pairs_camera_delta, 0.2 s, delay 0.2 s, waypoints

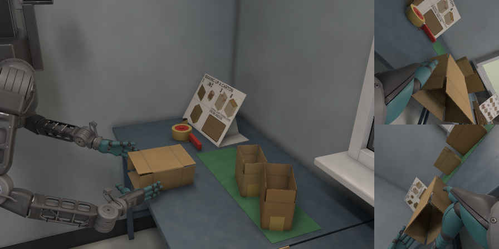R -209 224 1378, -21 -39 89, 97 3 24, 96, tips -1 -12 121, 27 144 97, 4 155 100, -18 145 97. L -265 136 1530, 60 43 -67, -70 -11 -70, 30, tips 55 -104 75, 26 -143 97, 4 -154 102, -18 -145 98. Base. Camera 1652, 1 -91 -41

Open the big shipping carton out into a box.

R: position x=+0 y=-2 z=-1 thumb thumb_x=+1 thumb_y=+0 thumb_z=+0 index index_x=+0 index_y=+0 index_z=+0 middle middle_x=+0 middle_y=+1 middle_z=-2 ring ring_x=+0 ring_y=+0 ring_z=+0 | L: position x=+2 y=+1 z=-2 grip=-1 thumb thumb_x=+0 thumb_y=-1 thumb_z=-1 middle middle_x=+0 middle_y=+1 middle_z=+0 | base forward=+1 left=+0 turn_left=+0.0
